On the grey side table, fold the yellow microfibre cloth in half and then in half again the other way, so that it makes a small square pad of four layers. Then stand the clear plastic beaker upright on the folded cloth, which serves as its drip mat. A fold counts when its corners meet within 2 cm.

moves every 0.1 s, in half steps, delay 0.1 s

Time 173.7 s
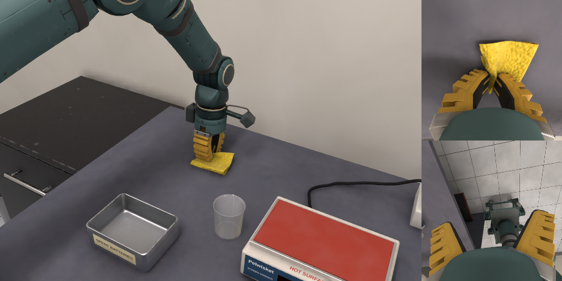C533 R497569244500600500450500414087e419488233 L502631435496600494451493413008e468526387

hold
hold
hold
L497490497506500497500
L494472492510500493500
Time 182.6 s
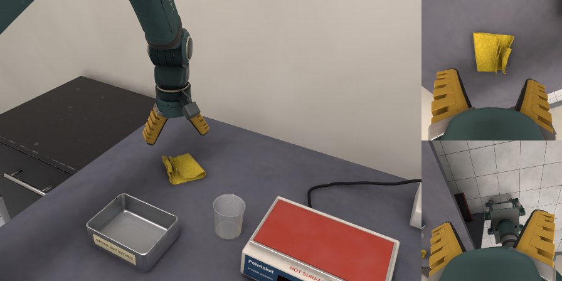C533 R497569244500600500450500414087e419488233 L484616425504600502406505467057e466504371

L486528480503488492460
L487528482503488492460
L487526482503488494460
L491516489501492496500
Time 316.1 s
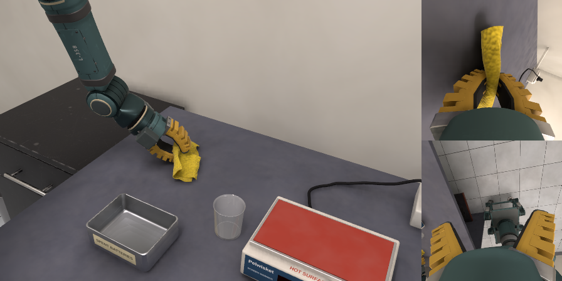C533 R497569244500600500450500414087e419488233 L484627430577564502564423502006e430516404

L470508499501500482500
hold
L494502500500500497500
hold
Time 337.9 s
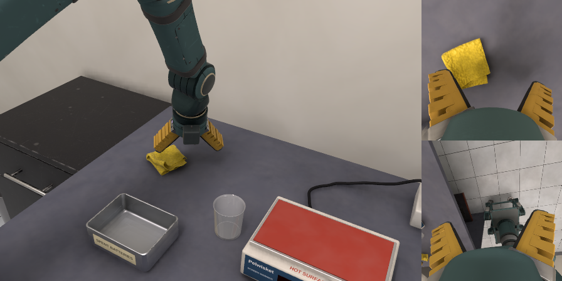C533 R497569244500600500450500414087e419488233 L490623428497598522600503501087e470508370

L482498507487556499500
L484500507487554499500
L484504507487556501500
L484506507489556506500
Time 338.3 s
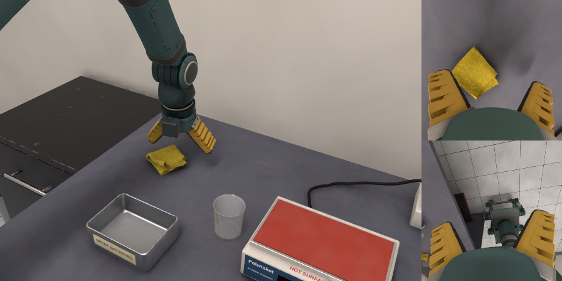C533 R497569244500600500450500414087e419488233 L487622429504599514594501466087e462506378

L487508504490556507500
L489512503490554507500
L490514501490554507500
L493514501492550506500
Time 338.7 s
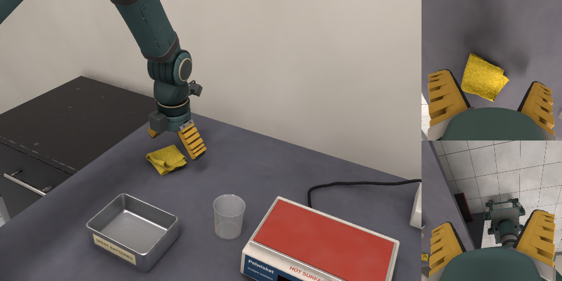C533 R497569244500600500450500414087e419488233 L484625430502600504569501428087e455508386

L496512501494538506500
L496512501496526504500
L496522501497516503500
L497530500
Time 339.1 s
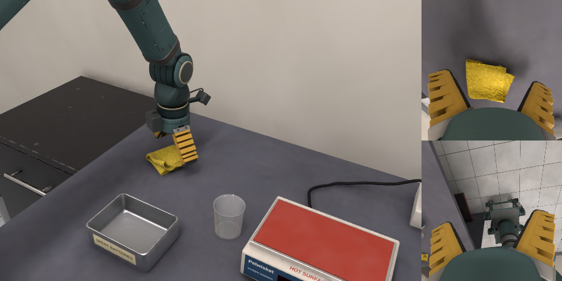C533 R497569244500600500450500414087e419488233 L483628430500600500552500415087e455511389

L500532500
L500530500
L500520500
hold
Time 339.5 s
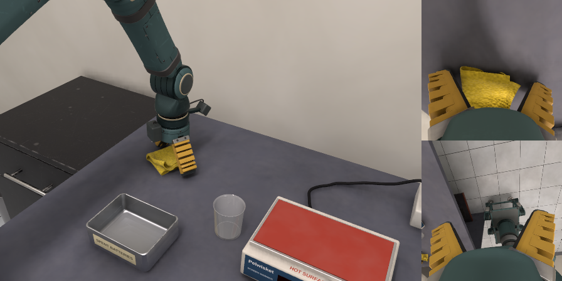C533 R497569244500600500450500414087e419488233 L483634430500600500552500415087e456515390

hold
hold
L499498501500500500494
L499496504500500500490
L499494504
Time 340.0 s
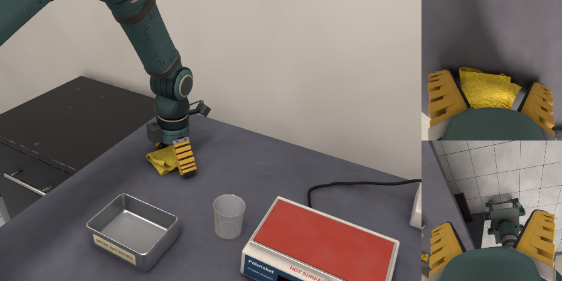C533 R497569244500600500450500414087e419488233 L483634431500600500552500415084e456515390

L499494504500500500490
L496496504
L496496504500500500495
L496496504
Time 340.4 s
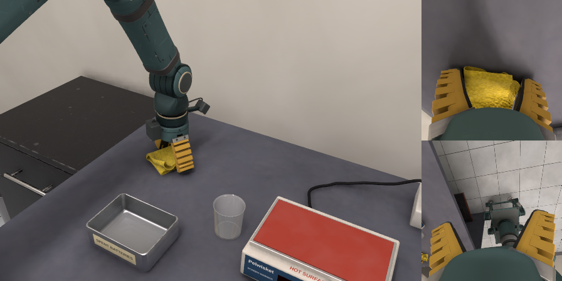C533 R497569244500600500450500414087e419488233 L482632432500600500552500415071e455515391

L499498504500500500496
L499498504
hold
L499498501
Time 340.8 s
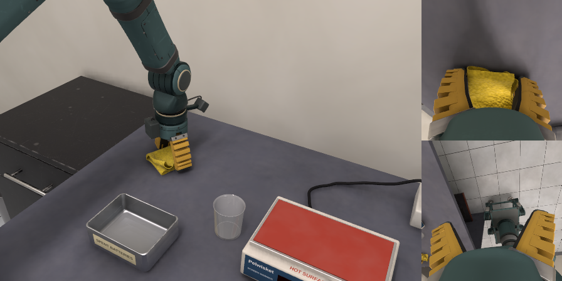C533 R497569244500600500450500414087e419488233 L481632432500600500552500415067e455515391

hold
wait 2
L499496499507500504500
L497490497514500508491
L500488497520500511500
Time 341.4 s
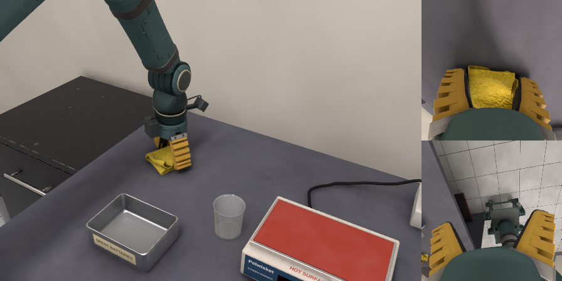C533 R497569245500600500450500414087e419488233 L481631432497600504552505415067e457513388

L500490500520500511482
L501492496514500508500
L504494493509500506475
L506496491507500504500
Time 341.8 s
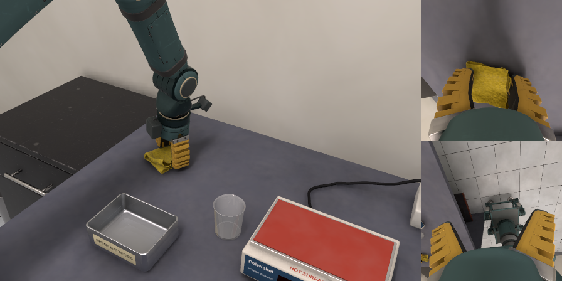C533 R497569245500600500450500414087e419488233 L481629431491598515551518416044e463512382

L506498491507500504490
L506500491506500503491
L506502491503500503496
L503502492500500500500
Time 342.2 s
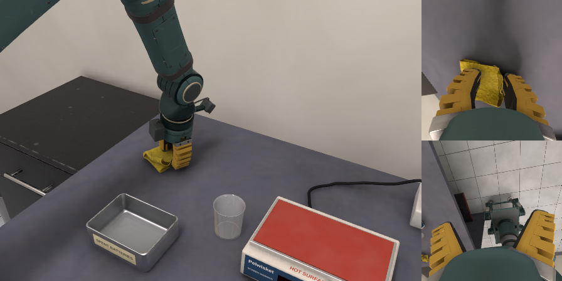C533 R497569244500600500450500414087e419488233 L482629430489598519551522417035e465511379

L504504493493500496491
L501504496486500492500
L501504499484500490487
L503502497
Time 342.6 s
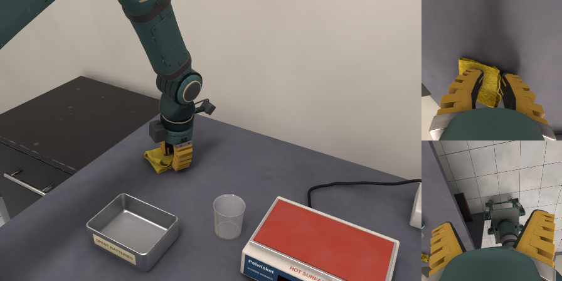C533 R497569244500600500450500414087e419488233 L483630429493599511552513415024e462511383

L504502496499500499493
L504500493503500503500
R500500500 L503500494504500504494
L503500494506500503500
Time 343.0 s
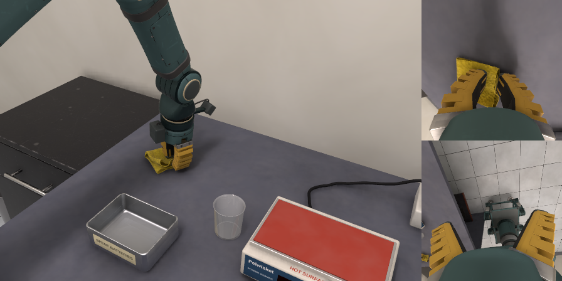C533 R497569245500600500450500414087e419488233 L484630427493599512552514415014e463511382

L501502496506500503500
L503502494506500503500
L503500497506500503500
L503500497503500503496
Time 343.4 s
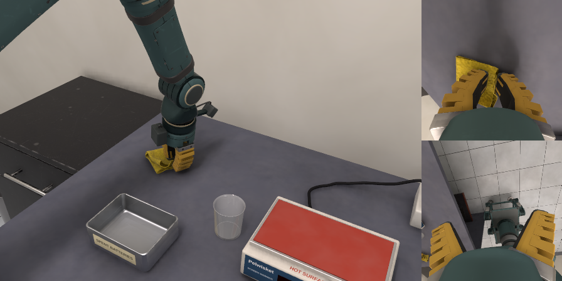C533 R497569244500600500450500414087e419488233 L484630427491598516551518416014e466511379

L500500500501500501509
hold
hold
hold
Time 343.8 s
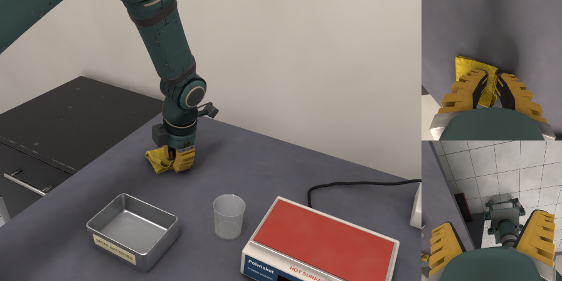C533 R497569244500600500450500414087e419488233 L484630426490598517551519416015e466512378

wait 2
L503502494493500496492
L506502491487500493492
L504500493491500494492
L503500497497500497495
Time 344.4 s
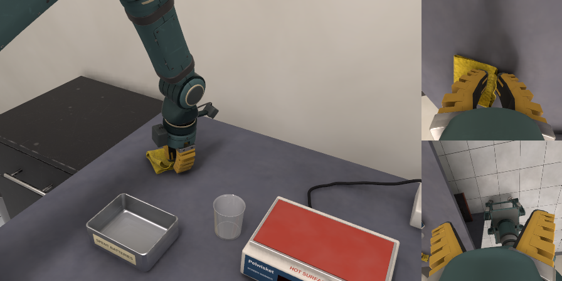C533 R497569244500600500450500414087e419488233 L485630426493599511552513415007e463511381

hold
hold
L499496501
L497492500
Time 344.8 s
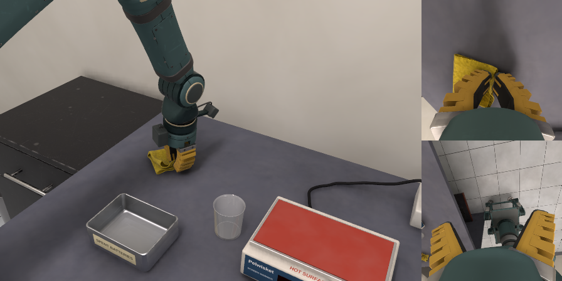C533 R497569244500600500450500414087e419488233 L485630425494599511552513415002e463511381

L499486501
L499484501
L499482504
L497484503
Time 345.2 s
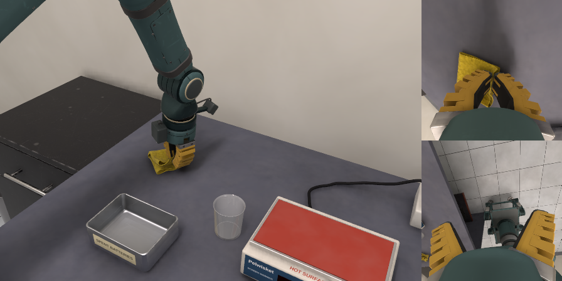C533 R497569244500600500450500414087e419488233 L485628426494599511552513415002e462509380

L497488503
hold
hold
hold
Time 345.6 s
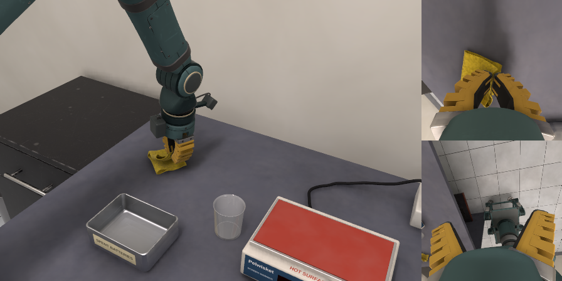C533 R497569244500600500450500414087e419488233 L485626426494599511552513415002e461508380

L497488508496500499500
L494476517493502496500
L489470526491502494500
L487474527489504494500
L486476531484504493500
